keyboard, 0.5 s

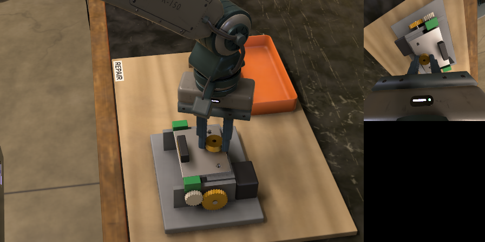R 50 681 700, 0 100 0, -98 0 19, 27. Base. Camera 784, 0 67 74, 100 0 0

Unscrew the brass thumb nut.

> d1 q48 x27
